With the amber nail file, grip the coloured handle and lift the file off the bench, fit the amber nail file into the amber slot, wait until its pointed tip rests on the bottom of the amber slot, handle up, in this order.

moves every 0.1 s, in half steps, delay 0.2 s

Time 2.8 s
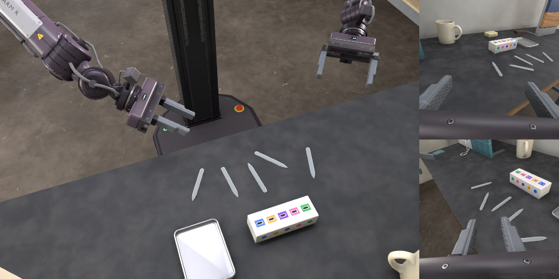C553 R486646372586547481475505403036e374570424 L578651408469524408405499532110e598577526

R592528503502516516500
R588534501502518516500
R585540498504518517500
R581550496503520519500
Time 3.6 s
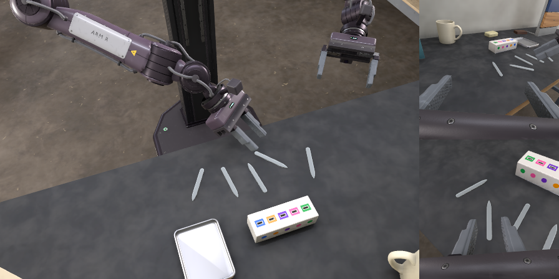C553 R525664370565567463450501414036e406594416 L578651408469524408405499532110e598577526

R500508500
R496500500500502500500
hold
hold
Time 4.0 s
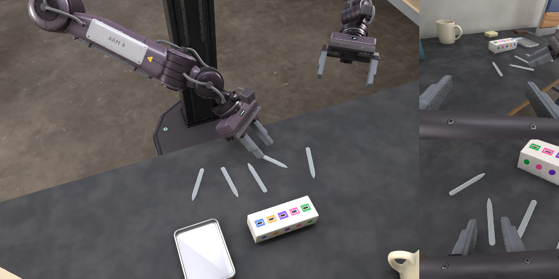C553 R527670369561569461446500416036e413597416 L578651409469524408405499532110e598577526

R497498501
hold
R497500501
R497504501
R497508501501498498500
R497510501
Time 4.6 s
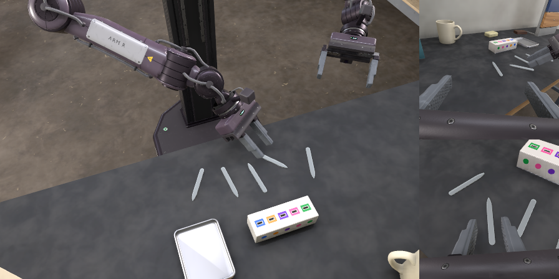C553 R527670369560570461446500416036e413598416 L578651409469524408405499532110e598577526

R497508501
R497508503
R497508503
R497508501
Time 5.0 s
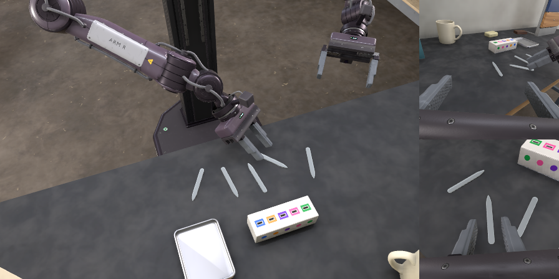C553 R527672369561569462446500416036e414598416 L578651409469524408405499532110e598577526

R498506499
R497504501
R497504501
R497504501
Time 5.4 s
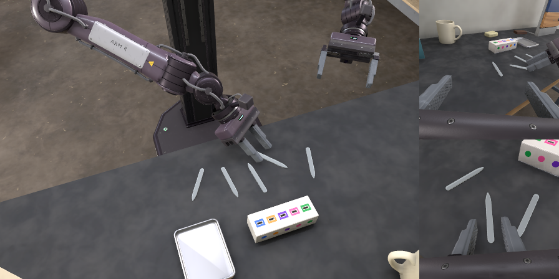C553 R527674369561569462447500415036e415598416 L578651409469524408405499532110e598577526

R497502501
R497502501
R497504501
R497506501
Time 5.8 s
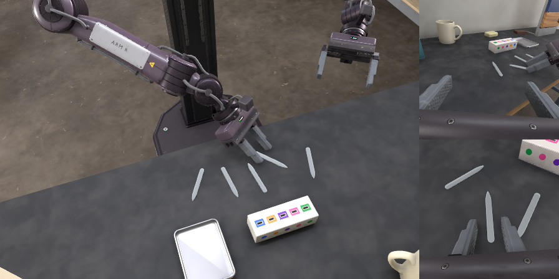C553 R527675369561569462447500415036e415599417 L578651409469524408405499532110e598577526

R497508501
R497500501
hold
hold
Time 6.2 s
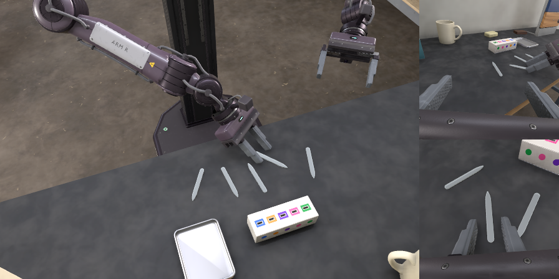C553 R527675369561569461446500416036e415599417 L578651409469524408405499532110e598577526

hold
hold
hold
R497500501500500500464
hold
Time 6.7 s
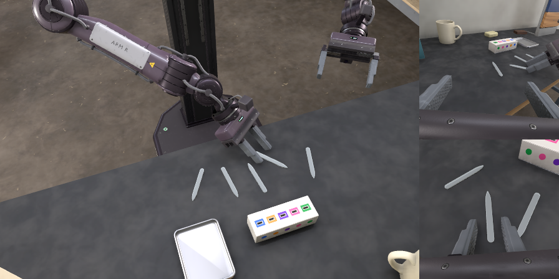C553 R527675369561569462447500416036e415599417 L578651409469524408405499532110e598577526

hold
hold
hold
hold
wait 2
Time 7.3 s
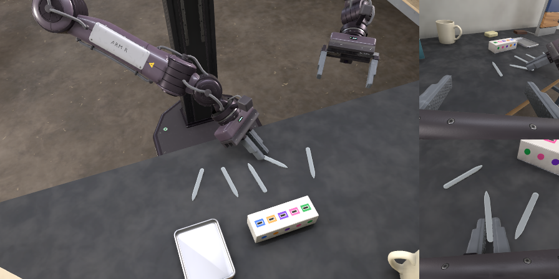C553 R526675369561569461446500416009e415599417 L578651408469524408405499532110e598577526

hold
hold
R497482501503502499500
R498462499505508498500
R499442491518526488500
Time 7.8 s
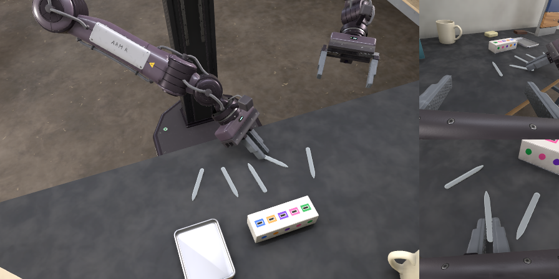C553 R526675370561569462446501416009e414598417 L578651409469524408405499532110e598577526

R496434488532546480500
R494434483538556476500
R493438480538558476500
R495442476536558476500
